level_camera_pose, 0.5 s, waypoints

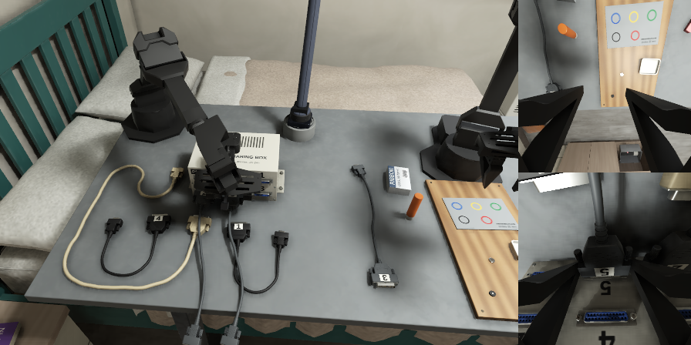R -68 642 599, 5 90 44, -100 1 8, 54. L 448 461 453, 2 100 1, 99 -1 -16, 50. Camera 676, 0 69 73, 100 0 0
R483660400505590544400501508054 L612615363502600501599499484050

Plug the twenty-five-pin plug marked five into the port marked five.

R483660400505590544400501508066 L612615363502600501599499484049
